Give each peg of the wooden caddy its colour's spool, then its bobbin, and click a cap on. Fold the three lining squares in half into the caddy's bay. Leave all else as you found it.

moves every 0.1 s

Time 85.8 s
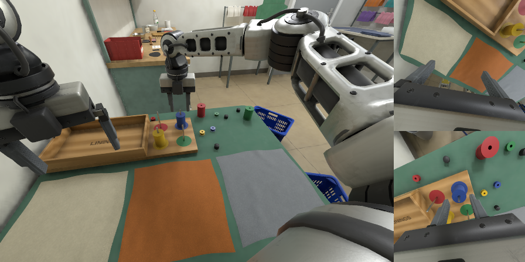C542 R484576368500600500600500506047e546514331 L446555294500600500588500547110e419469235 E472542

R517470505
R531484508500500500504
R540495510
R544499511
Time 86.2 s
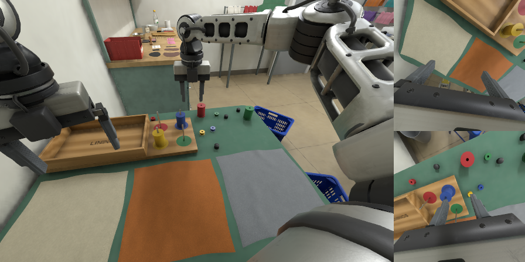C542 R498569371499600500600501506051e555511330 L446555294500600500588500547110e419469235 E472542

R545502511
R545504511
R545505511
R545505511500500499505
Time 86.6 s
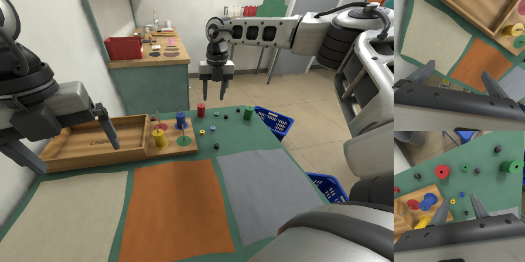C542 R517571376500600500600500506052e569513328 L446555294500600500588500547110e419469235 E472542

R545505512
R545505512e523502491
R545506511
R544506511500500500504
